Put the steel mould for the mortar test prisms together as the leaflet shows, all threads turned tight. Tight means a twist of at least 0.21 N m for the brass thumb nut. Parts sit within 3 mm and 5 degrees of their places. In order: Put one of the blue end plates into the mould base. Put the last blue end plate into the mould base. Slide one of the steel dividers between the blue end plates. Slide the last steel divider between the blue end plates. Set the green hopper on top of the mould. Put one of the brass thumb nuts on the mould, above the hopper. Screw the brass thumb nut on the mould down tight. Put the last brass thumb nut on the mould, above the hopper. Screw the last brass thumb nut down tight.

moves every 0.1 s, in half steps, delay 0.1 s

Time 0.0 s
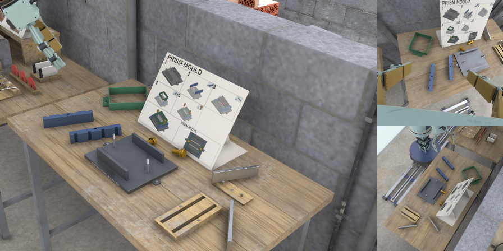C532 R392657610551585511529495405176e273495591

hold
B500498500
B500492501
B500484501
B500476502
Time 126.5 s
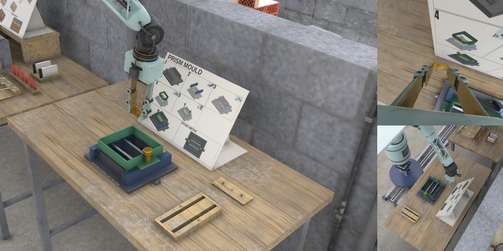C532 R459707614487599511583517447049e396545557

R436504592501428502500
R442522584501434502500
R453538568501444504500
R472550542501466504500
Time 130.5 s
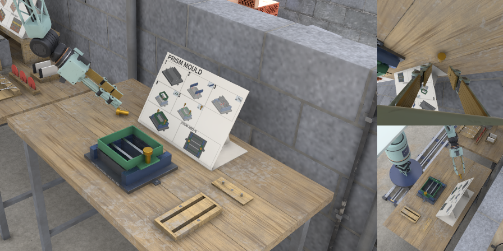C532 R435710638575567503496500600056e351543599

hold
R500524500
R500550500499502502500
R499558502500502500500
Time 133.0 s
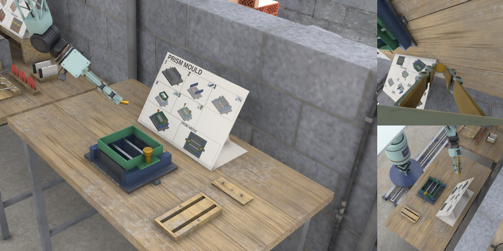C532 R435705632573568495469539587031e350539596

R504474455454474510500
R505476452453472512500
R505478450455472513500
R505482450457472515500
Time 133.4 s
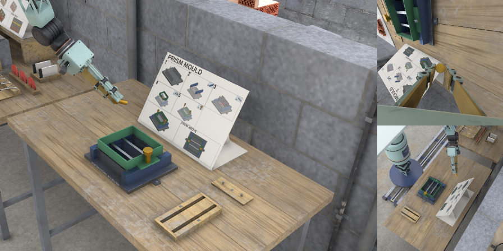C532 R436699623570570487450561561031e350533590

R505484450456472517500
R504484447457472520500
R504486447459472520500
R503488449461472523500
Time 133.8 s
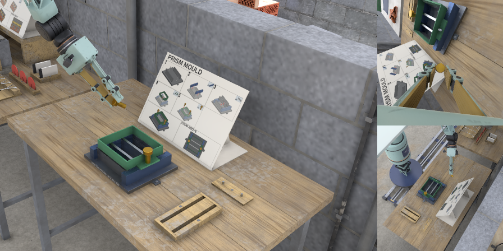C532 R437695612564574479432568528031e351529583

R505488450463470523500
R506486448464470526500
R506488448466470526500
R506490448468470527500
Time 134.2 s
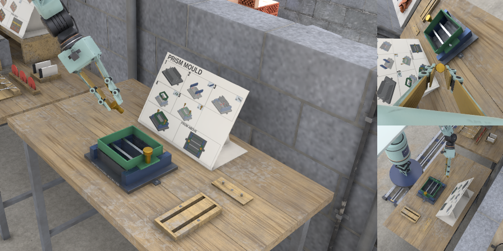C532 R438693601557577473419558494031e354526577

R504488447468468527500
R504488447472468528500
R503490449473468530500
R506494448475468531500
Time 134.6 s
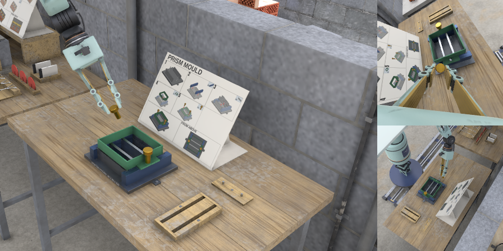C532 R439691590548581467414536463031e356523569

R506494448477466531500
R505500452480468528500
R502506461483472524500
R500522477490482516500
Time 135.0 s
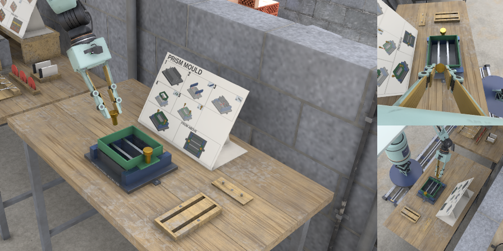C532 R440690579538585465421510439031e360520562

R501530490494492509500
R501522498
hold
hold
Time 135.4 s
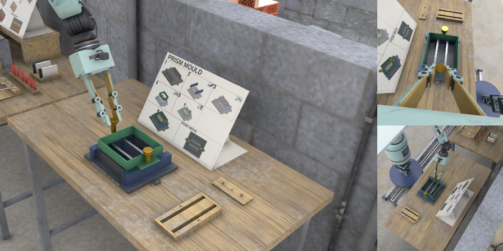C532 R441695576534586463427500432031e364523563

hold
R500504500
R500508500
R499510502
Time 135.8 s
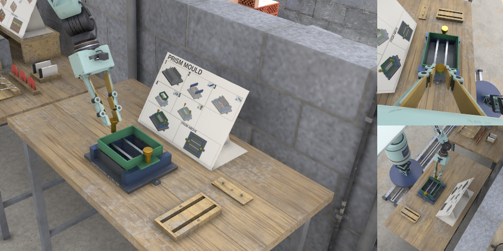C532 R441695576534586463427500432031e364523563

R499508502
R500508500
R500510500
R500510500
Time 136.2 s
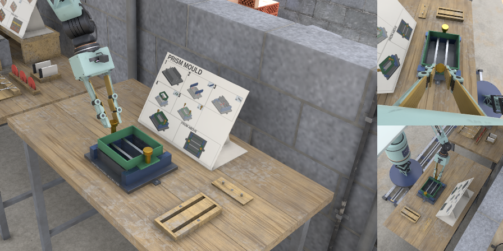C532 R441697576534586463427500432031e365524564

R500510500
hold
hold
R500502500500500500525
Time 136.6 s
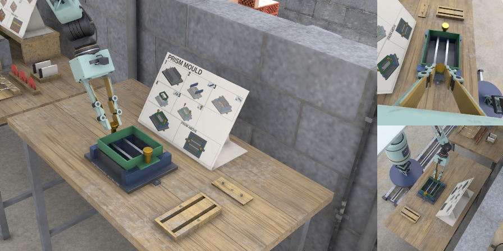C532 R441699576534586463427500432031e366525565

hold
hold
hold
hold
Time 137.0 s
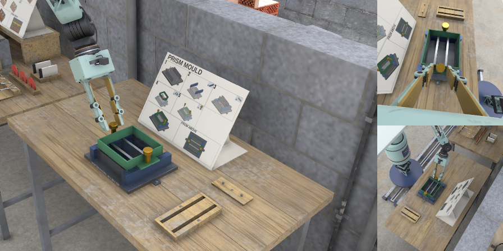C532 R441699576534586463427500432054e366526565

hold
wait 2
R500492500505504505500
R498484499510508511500
R501482496518514517500
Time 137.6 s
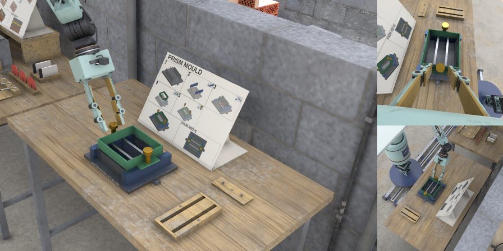C532 R441699576533587463426500433056e366525564

R503488497527518524500
R506494493532518527500
R508496492536518526500
R510500492537518523500
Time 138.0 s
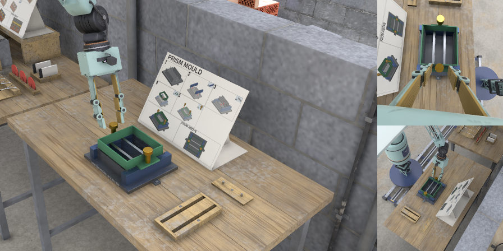C532 R441696575516595475419498441056e370521553

R510504492537516518500
R507510496527512514500
R505512495517508507500
R502510499509504505500
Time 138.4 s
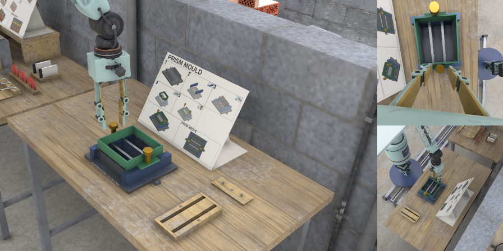C532 R442696574502600496413500451056e376520541

R500504500504500501500
hold
hold
hold
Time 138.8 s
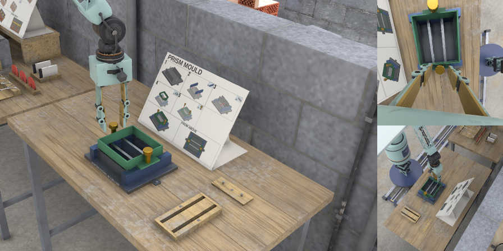C532 R443698574500600500413500452056e378521539

R502500501
R502500501500502500460
R500500500500502500460
R500500500500500500460
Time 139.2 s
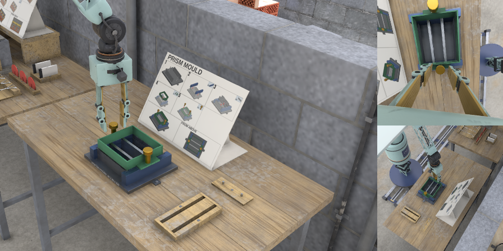C532 R443698574500600500412500452056e378521539

R500498500500500500460
R500500500500500500460
hold
hold
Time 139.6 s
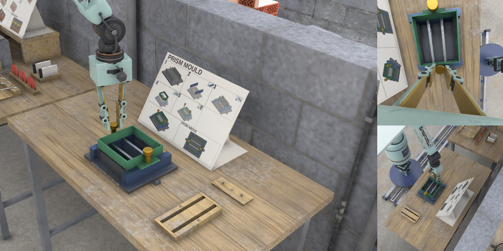C532 R443698574500600500412500452031e378521539

hold
R502500501500518500500
R502500501500550500500
R502500501500574500500
R500500500500582500500
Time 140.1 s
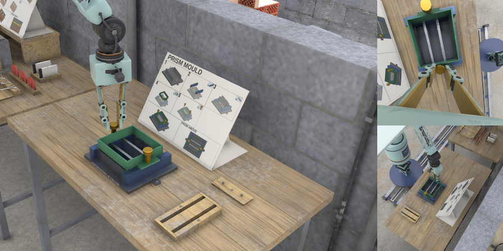C532 R443698574500600500406500467031e378521539

R500500500500582500500
R500500500500582500500
R502500501502582501500
R500500500502584501500
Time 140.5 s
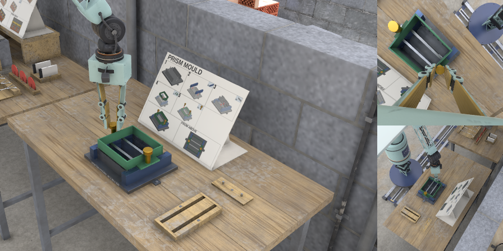C532 R443698574500600500404501527030e377521539

R500500500502584501500
R500500500499582502500
R500500500499582502500
R500500500502582501500
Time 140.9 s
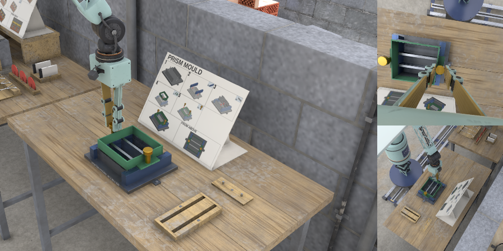C532 R443698574500600500437500577030e378521539

R500500500502582499500
R500500500500582500500
R500500500499582502500
R500500500502582501500
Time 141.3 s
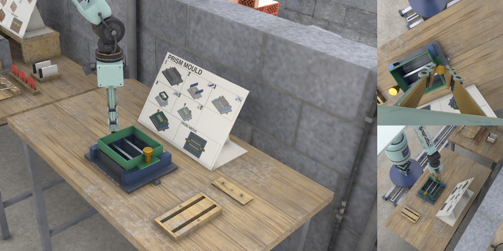C532 R443698574500600500492500600030e378521539

R500498500502582499500
R500498500500582500500
R500498500499582502500
R500498500500582500500
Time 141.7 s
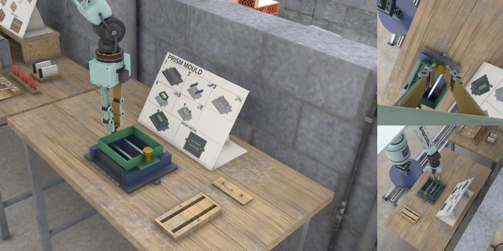C532 R443698574500600500551500586030e378521539

R500498500500582500500
R500498500500582500500
R500498500500582500500
R500498500500582500500
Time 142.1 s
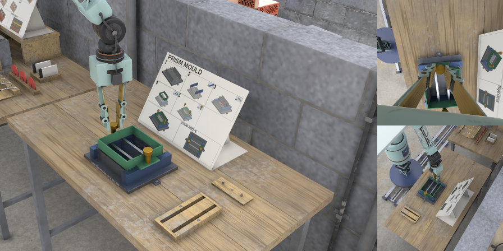C532 R443698574500600500591500542030e378521539

R500498500502582501500
R500498500502582501500
R502498501500582500500
R502498501500582500500
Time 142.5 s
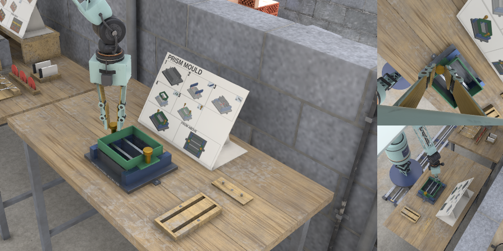C532 R443698574500600501598500482030e378521539

R502498501500582500500
R500498500500580500500
R502498501500556500500
hold
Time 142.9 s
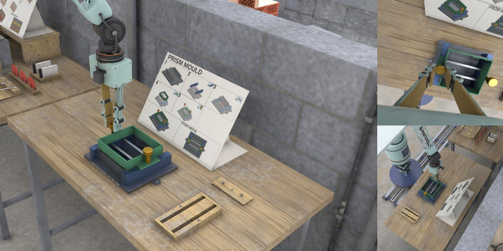C532 R443698574500600500571500429030e378521539

hold
hold
R502498501500500500512
hold
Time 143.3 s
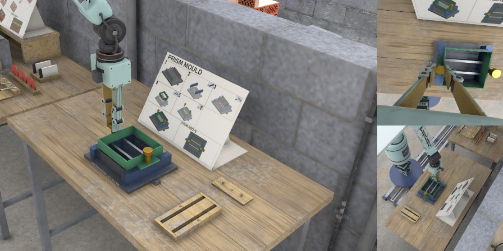C532 R443698574500600500563500423030e378521539

hold
R498500499
R498502499500486500500
R500500500500456500500
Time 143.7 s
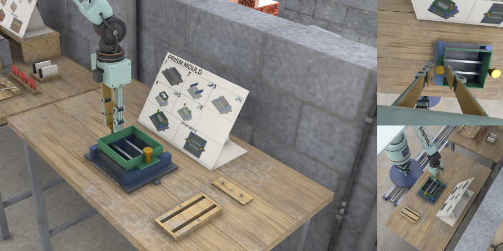C532 R443698574500600500564500423043e378521539

R500500500500430500500
R500500500500418500500
R500500500500418500500
R500500500500418500500
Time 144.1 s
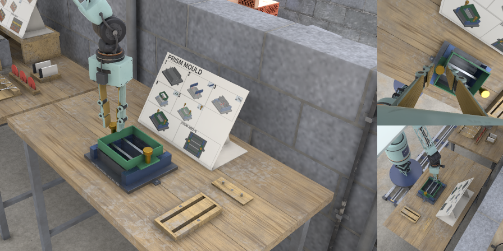C532 R443698574500600500593500464043e378521539

R500500500500418500500
R500500500500418500500
R500500500500418500500
R500500500500418500500
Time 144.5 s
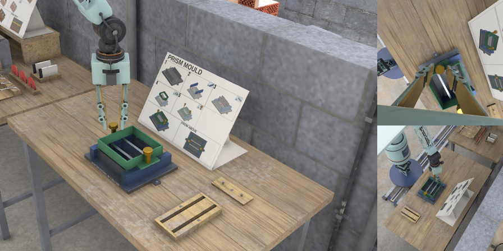C532 R443698574500600500597500524043e378521539

R500500500500420500500
R500500500500420500500
R500500500500418500500
R500500500500418500500
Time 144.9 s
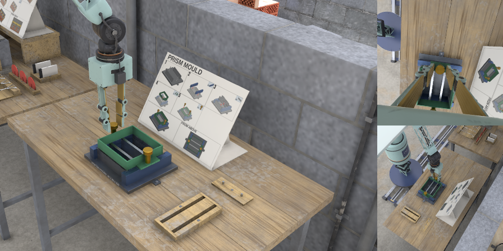C532 R443698574500600500567500575043e378521539

R500500500500418500500
R500500500500418500500
R500500500500418500500
R500500500500420500500
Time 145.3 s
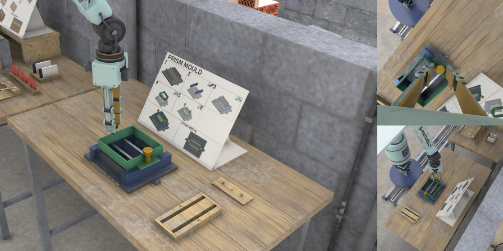C532 R443698574500600500512500599043e378521539

R500500500500420500500
R500500500500418500500
R500500500500418500500
R500500500500418500500
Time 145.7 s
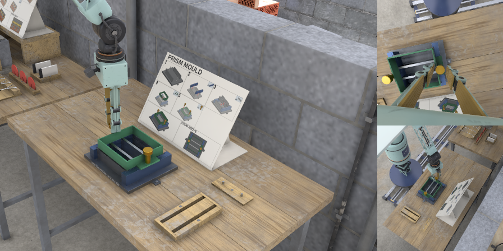C532 R443698574500600500453500588043e378521539

R500500500500418500500
R500500500500418500500
R500500500500418500500
R500500500500420500500
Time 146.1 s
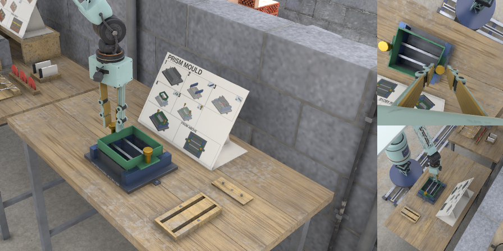C532 R443698574500600500411500546043e378521539

R500500500500420500500
R500500500501418498500
R500500500501418498500
R500500500500418500500
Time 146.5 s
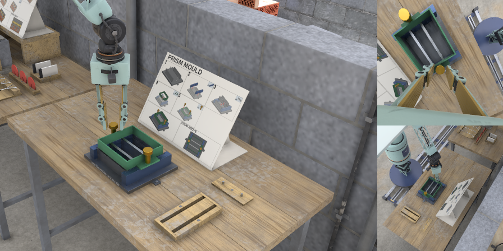C532 R443698574500600501401500487043e378521539

R500500500500418500500
R500500500500418500500
R500498500500420500500
R502500501500418500500
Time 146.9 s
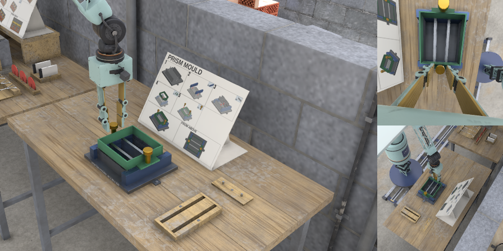C532 R443698574500600500426500433043e378521539

R500500500500418500500
R500500500501418498500
R500500500501420498500
R500500500500420500500
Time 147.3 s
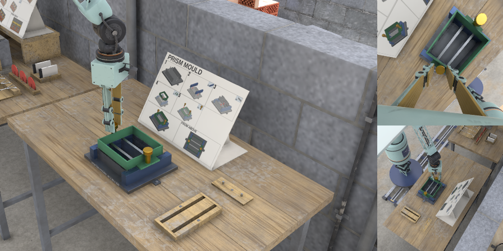C532 R443698574500600501477501403043e378521539

R500500500500428500500
R500500500500444500500
R500500500500466500500
hold
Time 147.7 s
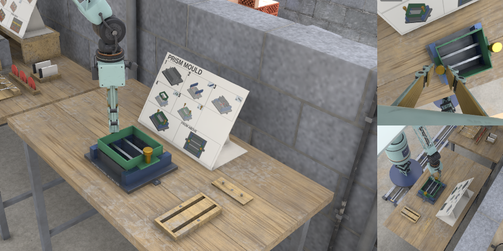C532 R443698574500600500525500403043e378521539

hold
hold
R500500500500500500460
R500500500500500500460
R500500500500500500460
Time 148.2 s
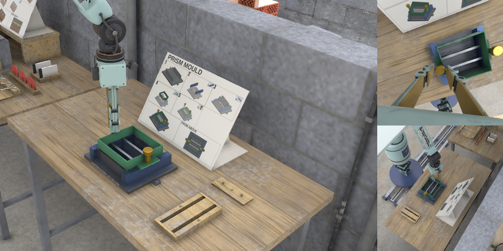C532 R443698574500600500527500404043e378521539

R500500500500500500465
hold
hold
R500500500500518500500
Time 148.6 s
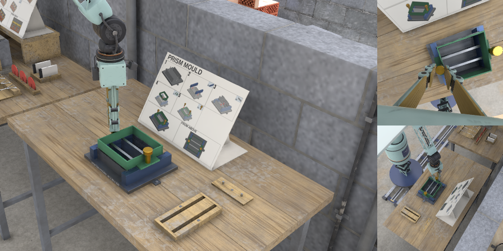C532 R443698574500600500527500404031e378521539

R500500500500552500500
R500500500500576500500
R500500500500584500500
R500500500500584500500
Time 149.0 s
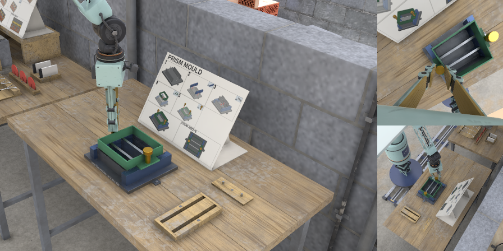C532 R443698574500600500495500400030e378521539

R499500502500584500500
R499500502500584500500
R499500502500586500500
R500500500500586500500
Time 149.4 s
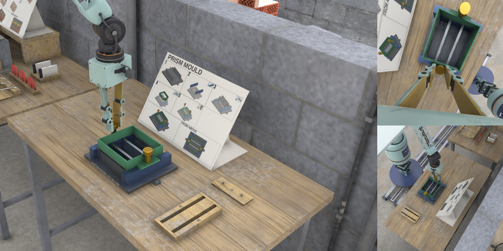C532 R443698574500600500438500422030e378521539

R499500502500584500500
R499500502500584500500
R499500502502584501500
R501500502502584501500
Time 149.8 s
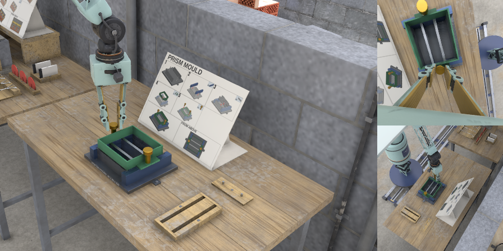C532 R443698574501600500404500474030e378521539

R501500502502584501500
R501500502502584501500
R501500502502584501500
R501500502502584501500
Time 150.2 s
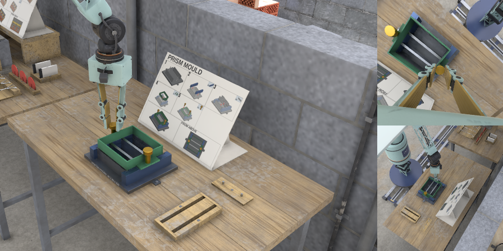C532 R443698574500600500406500535030e378521539

R501500502502584501500
R501500502502586501500
R502500501502584501500
R502500501502584501500
